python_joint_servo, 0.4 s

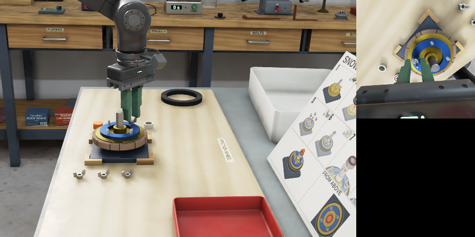R joints -10 35 85 0 59 53, 555 26 95, 0 0 -100, -67 -74 0, 20. Torso joints 436. Base. Camera 581 -1016 500, 7 93 -37, 100 -7 4
arm.servo_j([-0.183, 0.616, 1.492, 0.001, 1.036, 0.917])
arm.gripper.move(0.020)
torso.move(0.436)
base.move(0.000, 0.000, 0.000)

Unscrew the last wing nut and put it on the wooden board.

arm.servo_j([-0.183, 0.633, 1.508, 0.001, 0.998, 0.925])
